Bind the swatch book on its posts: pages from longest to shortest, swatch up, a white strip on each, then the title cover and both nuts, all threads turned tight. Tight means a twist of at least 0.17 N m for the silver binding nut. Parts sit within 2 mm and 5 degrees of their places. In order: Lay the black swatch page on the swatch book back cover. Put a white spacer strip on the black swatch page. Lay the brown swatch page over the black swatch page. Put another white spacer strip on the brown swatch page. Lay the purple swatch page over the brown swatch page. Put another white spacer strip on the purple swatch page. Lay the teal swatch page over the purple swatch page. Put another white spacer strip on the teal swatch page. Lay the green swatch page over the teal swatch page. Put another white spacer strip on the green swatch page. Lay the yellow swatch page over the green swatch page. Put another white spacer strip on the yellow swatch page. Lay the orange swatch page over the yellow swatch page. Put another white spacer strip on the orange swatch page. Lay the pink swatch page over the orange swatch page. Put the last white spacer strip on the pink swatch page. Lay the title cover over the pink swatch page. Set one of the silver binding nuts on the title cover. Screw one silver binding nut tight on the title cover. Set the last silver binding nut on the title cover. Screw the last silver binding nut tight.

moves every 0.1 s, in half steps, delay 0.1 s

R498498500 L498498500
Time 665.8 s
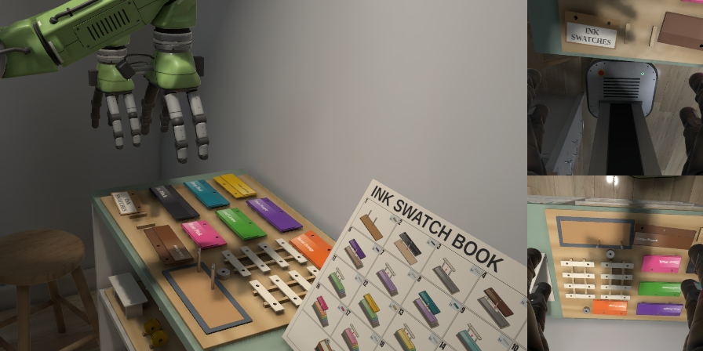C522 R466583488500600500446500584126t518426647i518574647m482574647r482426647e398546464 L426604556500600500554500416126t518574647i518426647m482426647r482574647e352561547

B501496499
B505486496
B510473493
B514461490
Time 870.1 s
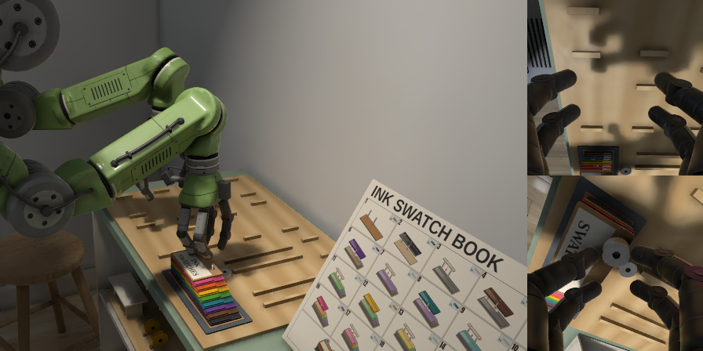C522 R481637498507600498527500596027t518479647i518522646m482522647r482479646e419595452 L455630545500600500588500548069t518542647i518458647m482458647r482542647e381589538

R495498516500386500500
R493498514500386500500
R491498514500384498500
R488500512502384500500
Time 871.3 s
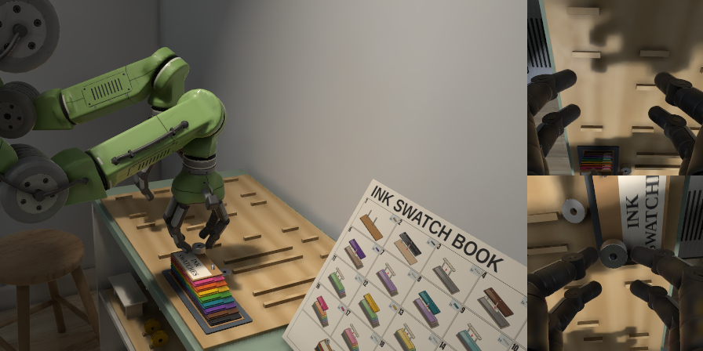C522 R474637503495600507420500440027t518479647i518522647m482522647r482478646e418589451 L454630545500600500588500548069t518542647i518458647m482458647r482542647e381589538

R489500486500384500500e500498500
R491502484500384500500e502498500
R497500484500386500500e502498502
R499502484500390500500e500496500 Le500502500
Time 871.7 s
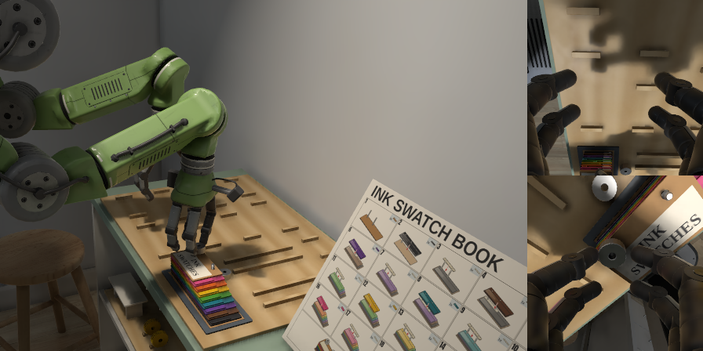C522 R472637499492600501490500401027t518478647i518522647m482522647r482478646e418589451 L454630545500600500588500548069t518542647i518458647m482458647r482542647e381589538

R500502490500426500500e500498500
R498500496500468500500
hold
hold
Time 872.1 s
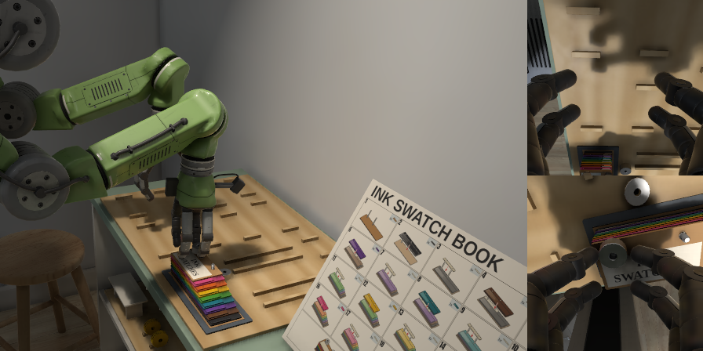C522 R472638498492600498533500406027t518479647i518522647m482522647r482478646e418588451 L455630545500600500588500548069t518542647i518458647m482458647r482542647e381589538

R496498500t500502500i500498500m500497500r500502500
R494498500500506500500t500505500i500495500m500495500r500504500
R496498504500528500500t500505500m500495500r500504500
R496500508500556500500t500502500i500495500m500495500r500504500
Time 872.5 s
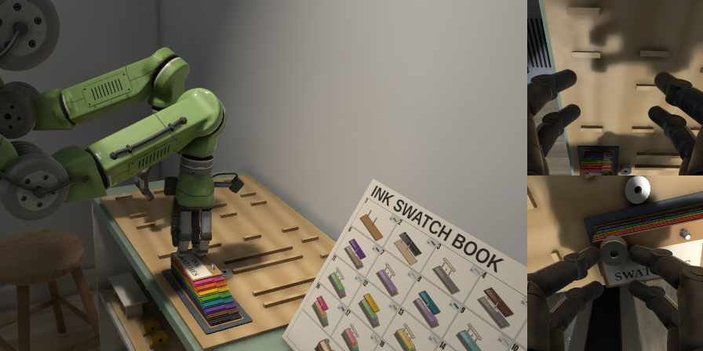C522 R472638498492600498525500403021t518481647i518519647m482518647r482481646e418589451 L454630545500600500588500548069t518542647i518458647m482458647r482542647e381589538

R498500512500586500500i500499500m500498500r500501500
R501500514500608500500t500507498i500491497m500492497r500507498
R505500514500616500500t500512495i500484493m500486493r500514494
R507500514500618500500t500516494i500480492m500482492r500518493
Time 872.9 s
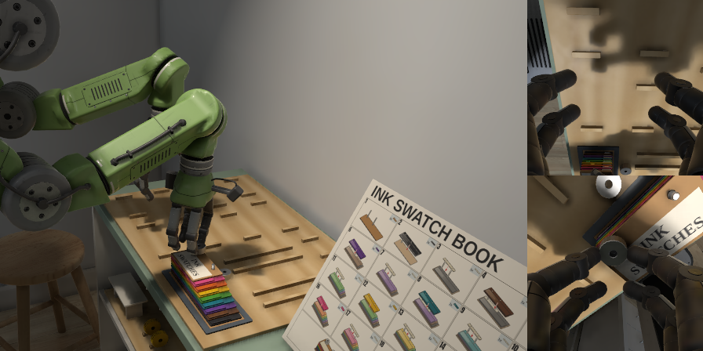C522 R472638501493600504456500410019t518482647i518517646m482510644r482488644e419594452 L454630545500600500588500548069t518542647i518458647m482458647r482542647e381589538

R510498510500618500500i500482492m500488494r500512494e504526502
R512498508500618500500t501516494i500481492m500492497r500508497e502518502
R514498505500618500500
R514500501498620500500
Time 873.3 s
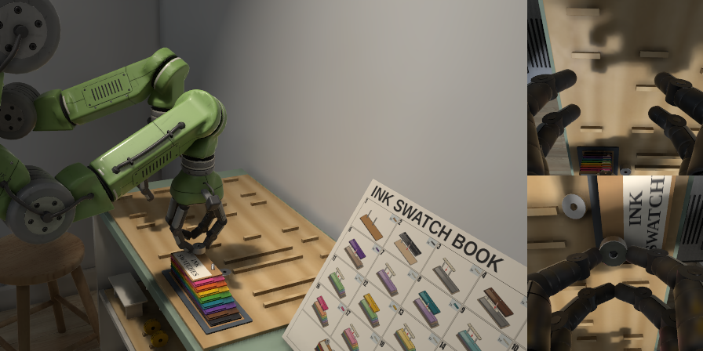C522 R475638504498600508404500473018t518483647i518517646m482505642r482493643e420599452 L454631545500600500588500548069t518542647i518458647m482458647r482542647e381589538

R516500497498618500500
R514500493500618500500e504514502
R512500488500618500500
R511502486500618502500e502506500
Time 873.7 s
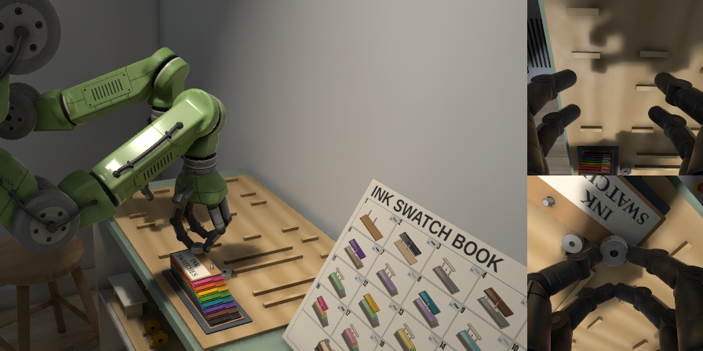C522 R479637503505600507416500554018t518483647i518517646m482505642r482493643e420603453 L455630545500600500588500548069t518542647i518458647m482458647r482542647e381589538

R509502484500620502500e500500500
R505502482500620500500e498496500
R501504482500618500500e496496498
R497504482500618500500e498494498
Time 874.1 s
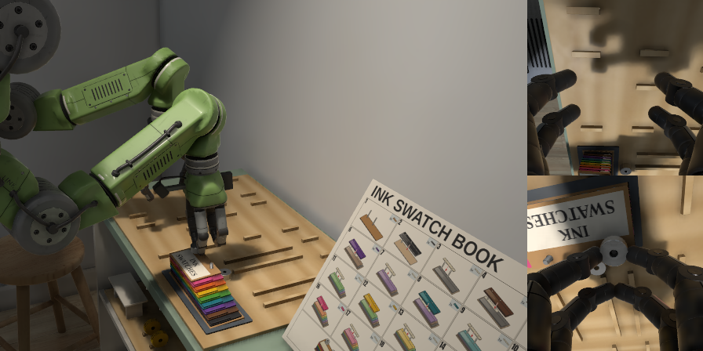C522 R481637500508600502485500599018t518483647i518517646m482505642r482493643e420603453 L455631545500600500588500548069t518542647i518458647m482458647r482542647e381589538

R493502484500620502500
R489502484500620502500
R485502485500618502500
R482502489500618500500
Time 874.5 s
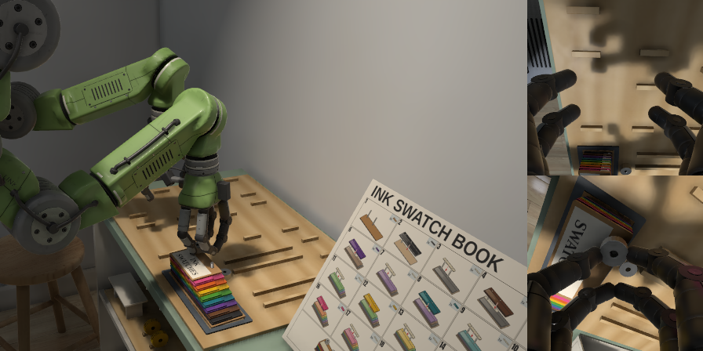C522 R480637496506600496565499576018t518483647i518517646m482505642r482493643e421603453 L455630545500600500588500548069t518542647i518458647m482458647r482542647e381589537

R480502491498618500500
R480502493500610502500
R486500497500570502500
R492500500500528500500
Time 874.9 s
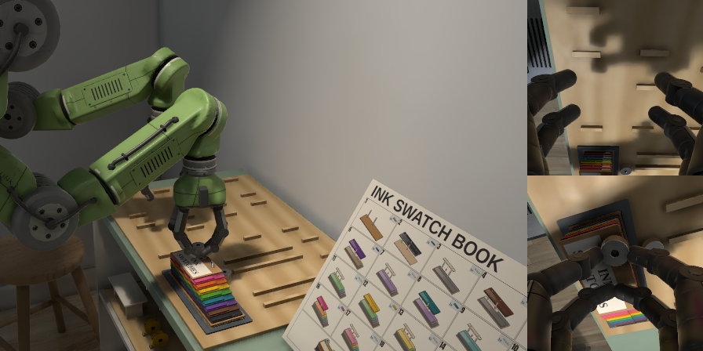C522 R477638495501600493599500515018t518484647i518518646m482505642r482493643e420601453 L454630545500600500588500548069t518542647i518458647m482458647r482542647e381589537

hold
Re496472496
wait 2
Rt500510496i500484494m500494497r500506497
Rt500504499i500494499m500498499r500502499
R496498502t500499500i500501500m500501500r500499500
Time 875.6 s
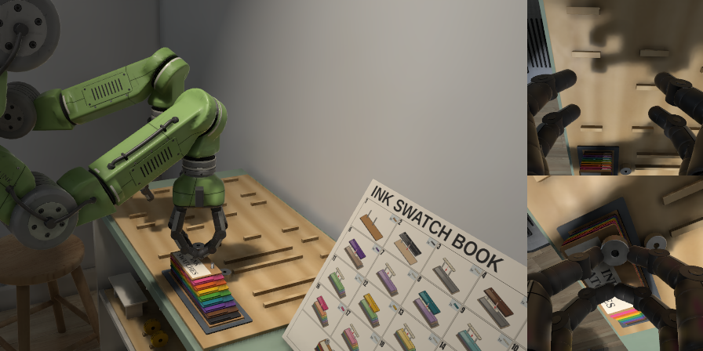C522 R477638494501600492599500512018t518484647i518518646m482505642r482493643e420601453 L455630545500600500588500548069t518542647i518458647m482458647r482542647e381589538

Rt500499500m500501500r500499500
Rt500498499i500501499m500502500r500498500
Rt500498500i500501499m500502500r500498500
Rt500496500i500503499m500504500r500496500
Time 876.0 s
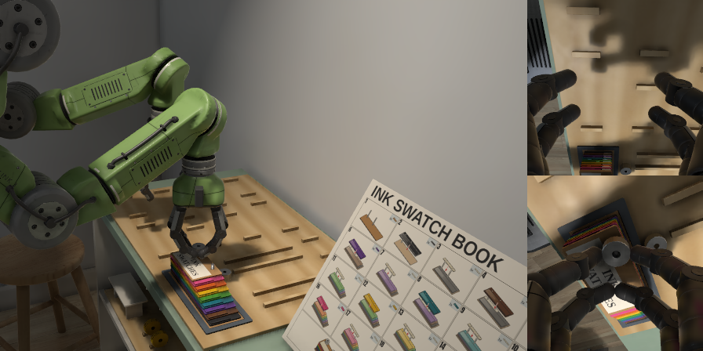C522 R477638495501600492599500512023t518482646i518521647m482507642r482491643e420601453 L454630545500600500588500548069t518542647i518458647m482458647r482542647e381589538

hold
Ri500502500
Ri500500501m500507502r500494502
R500498500500496500500i500498501m500508503r500493503
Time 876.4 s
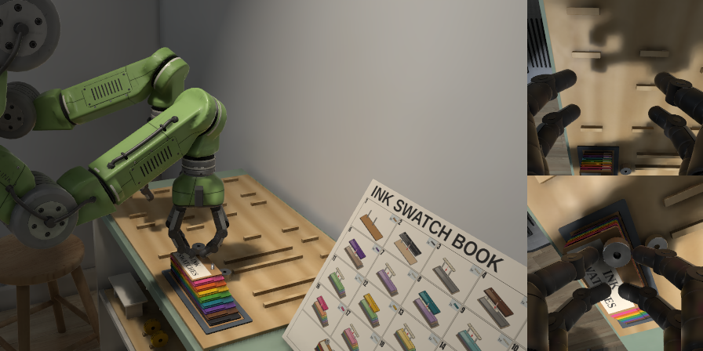C522 R476638495501600492599500513029t518478647i518524646m482511643r482488643e420601453 L454630545500600500588500548069t518542647i518458647m482458647r482542647e381589538

R502498500500472500500m500509503r500493503e498486498 Le500502500
R506496502500444500500m500506502r500495502
R510496504500414500500r500496501
R512498506500394500500m500502501
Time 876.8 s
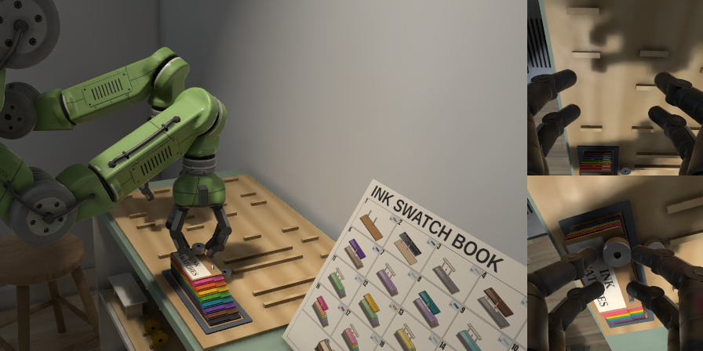C522 R478637495503600493592500538027t518478647i518522647m482520646r482480646e420598452 L454630545500600500588500548069t518542647i518458647m482458647r482542647e381589538

R510498510500384500500m500502501
R507498514500382500500
R503498514500382500500
R501498514502382500500
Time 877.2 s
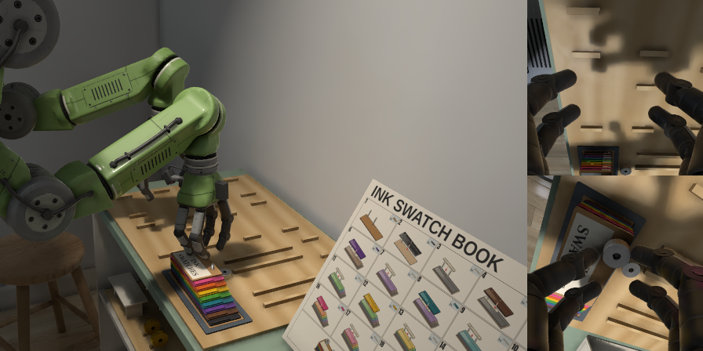C522 R480637498507600497534500594028t518478647i518522647m482522647r482478647e419596452 L455631545500600500588500548069t518542647i518458647m482458647r482542647e381589538

R499498516502382500500
R495498516502384498500
R491500516500382498500
R487500514500382500500
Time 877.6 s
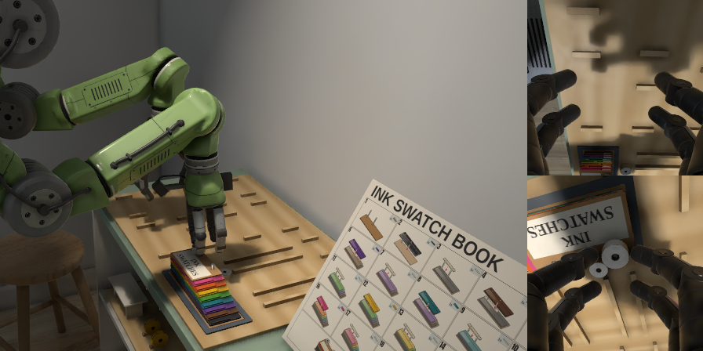C522 R480637501507600504452500588028t518478647i518522647m482522647r482478647e418594451 L455630545500600500588500548069t518542647i518458647m482458647r482542647e381589538

R486498509500382500500
R484498505502382500500
R482498503500382500500
R480498501500382500500
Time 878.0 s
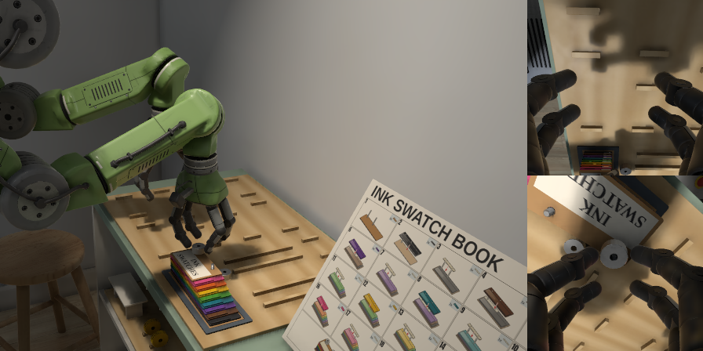C522 R477637503501600508402499522028t518478647i518522647m482522647r482478647e418591451 L455630545500600500588500548069t518542647i518458647m482458647r482542647e381589538

R482498497500382500500e498488498
R482500493502382500500
R484498489502382500500e500498500
R486500487500382500500e500502500
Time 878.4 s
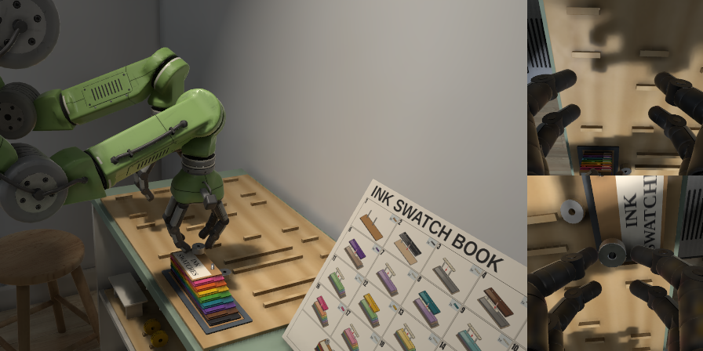C522 R473637503495600507419500442028t518478647i518522647m482522647r482478647e418588451 L455630545500600500588500548069t518542647i518458647m482458647r482542647e381589538

R491500486500382498500e502502502
R493500484500382500500e500496500
R495502482500382500500e500498500
R499502484500390500500e500494500 Le500502500
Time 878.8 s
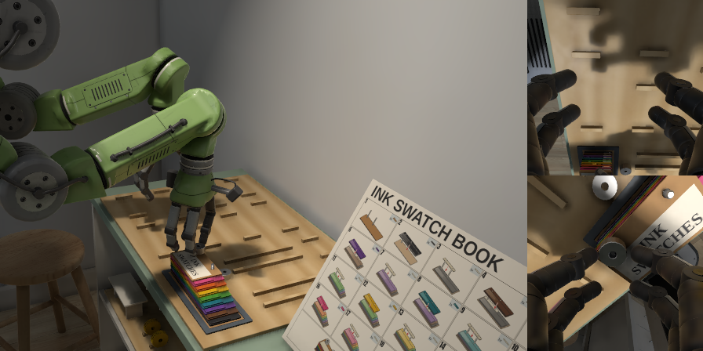C522 R472637500492600501490500400028t518478647i518522647m482522647r482478647e418588451 L454630545500600500588500548069t518542647i518458647m482458647r482542647e381589538

R498502490500428500500
hold
R498498500500494500500
hold
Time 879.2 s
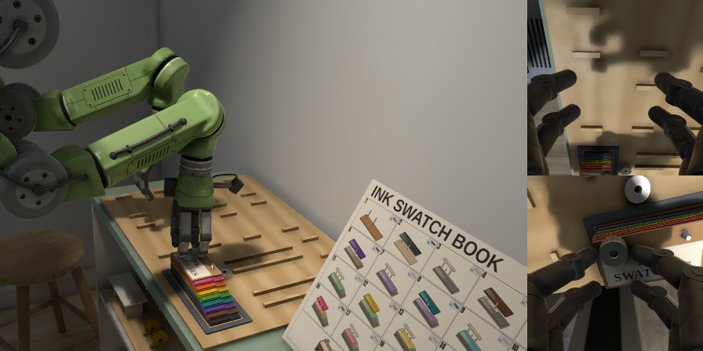C522 R472638498492600498532500405028t518478647i518522647m482522647r482478647e418587451 L455630545500600500588500548069t518542647i518458647m482458647r482542647e381589538

hold
Rt500503500i500496500m500497500r500503500
R498500500500506500500t500505500i500494500m500495500r500505500
R498500504500530500500t500505500i500494500m500495500
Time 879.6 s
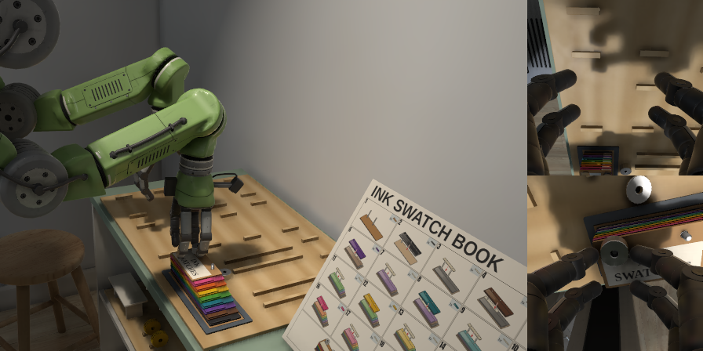C522 R472638498492600498531500405023t518480647i518519647m482520647r482480647e418587451 L455630545500600500588500548069t518542647i518458647m482458647r482542647e381589538

R498498508500556498500t500505500m500495500r500505500
R498498512500586498500t500504498i500492497m500494498r500506498
R499500514500606500500t500510496i500485494m500488495r500512495
R503500514500616500500t500514494i500478490m500483492r500517492
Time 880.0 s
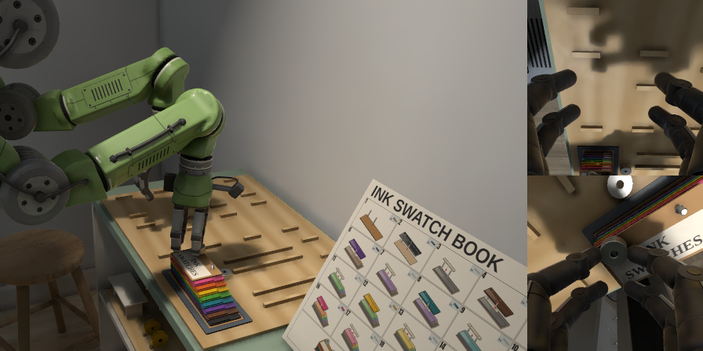C522 R472638500492600502476500403019t518482647i518517647m482512645r482488645e418592451 L454630545500600500588500548069t518542647i518458647m482458647r482542647e381589538

R507498514500618500500i500480491r500513494
R510498512500620500500t501516494i500479491m500491496r500509496
R512498508500620500500r500508497
R514498505500618500500
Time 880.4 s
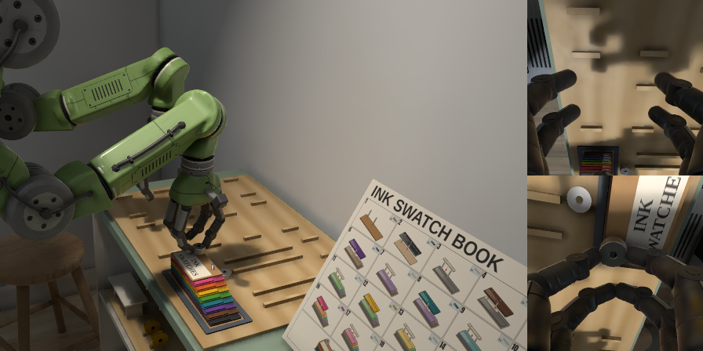C522 R474638503496600507411500454018t518482647i518516646m482506642r482494642e419598452 L455630545500600500588500548069t518542647i518458647m482458647r482542647e381589538

R514498503500618500500
R514500499500618500500
R514500495500618500500e502518502
R512500490500618500500e502512502
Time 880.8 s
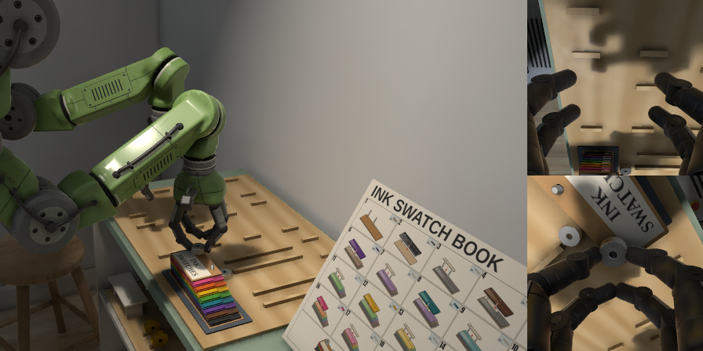C522 R478638504503600508407500536018t519482647i518516646m482506642r482494642e420603453 L455630545500600500588500548069t518542647i518458647m482458647r482542647e381590538

R511500486500620500500e502506502
R507500484500620502500e500500500
R505502484500618502500e500498500
R501502482500618500500e498490498 Le500502500
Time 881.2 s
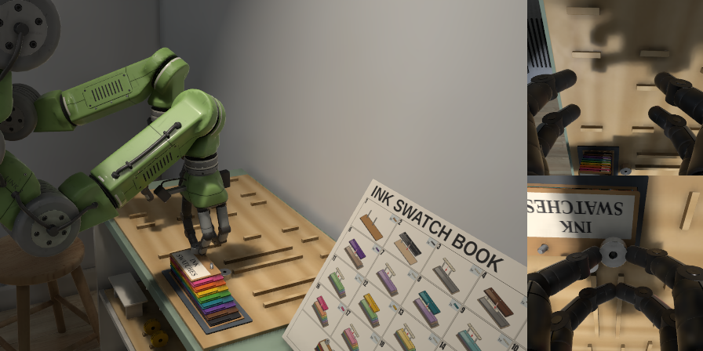C522 R480638501508600503466500594017t519482647i518516646m482506642r482494642e421604453 L455630545500600500588500548069t518542647i518458647m482458647r482542647e381590538

R497502482500618500500 Le500494500
R493502484500618500500
R491502484500620502500
R487502485500618502500
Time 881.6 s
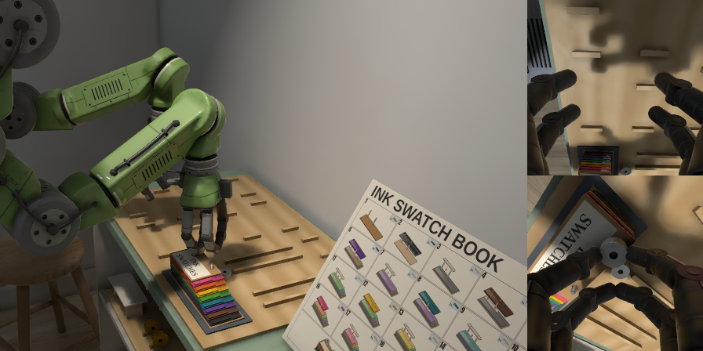C522 R480638497507600497548499588017t519483647i518516646m482506642r482494642e421604453 L455631545500600500588500548069t518542647i518458647m482458647r482542647e381589537

R482502489500618500500
R480500491500618500500
R480500493500612502500
R484500497500572502500
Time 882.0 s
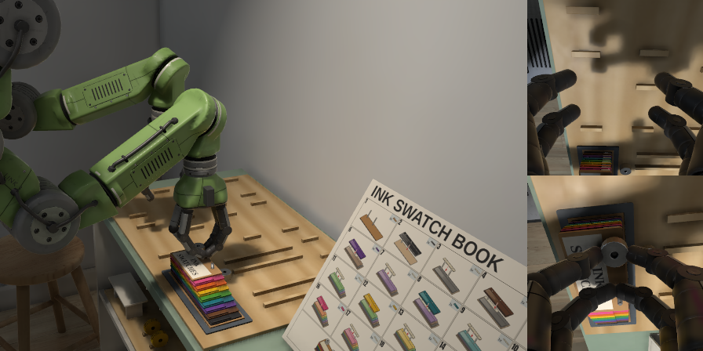C522 R477638495502600493597500524017t519483647i518517647m482506642r482494642e420601453 L455630545500600500588500548069t518542647i518458647m482458647r482542647e381589538

R492500500500528500500
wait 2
R496498502
Rt500514495i501479492
Rt500507498i500490497m500496499r500504499
Rt500499500i500499500m500500501r500500501
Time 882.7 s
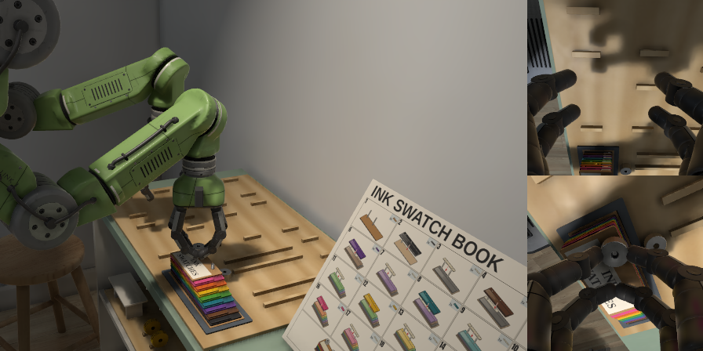C522 R477638495501600492599499511019t519483647i518518647m482507643r482494643e420601453 L455630545500600500588500548069t518542647i518458647m482458647r482542647e381589538

Ri500501500m500501500r500499500
Rt500498499i500501499m500501499r500498499
Rt500498499i500501499m500502499r500498499
Rt500497500i500502500m500503500r500497500
Ri500503499m500504500r500496500
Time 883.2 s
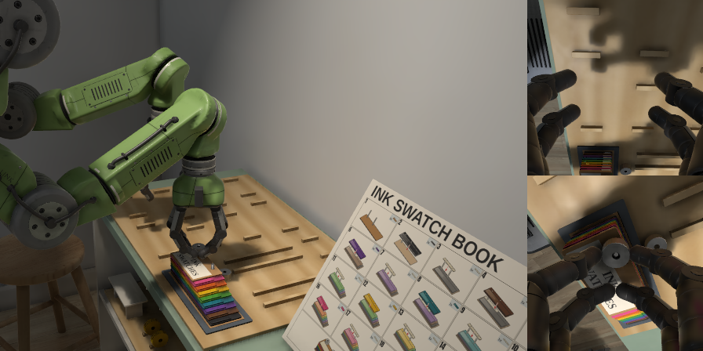C522 R477638495501600492599500511024t519480646i518521647m482509643r482491643e420601453 L454630545500600500588500548069t518542647i518458647m482458647r482542647e381589538

hold
Ri500501500m500505501r500495501
Rt500499500m500507503r500493503
R500498500500482500500m500508503r500492503e498490498 Le500502500
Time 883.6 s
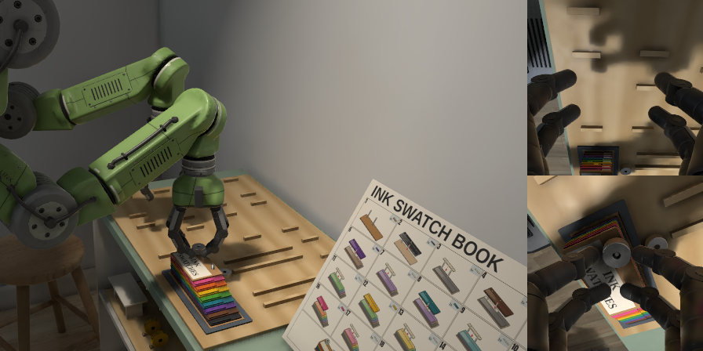C522 R476638495501600492599500512028t519479647i518523647m482514644r482486644e420601453 L454630545500600500588500548069t518542647i518458647m482458647r482542647e381589538

R504498500500456500500i500499500m500507503r500493503
R508496502500426500500
R512496506500400500500r500497501
R512496510500386500500
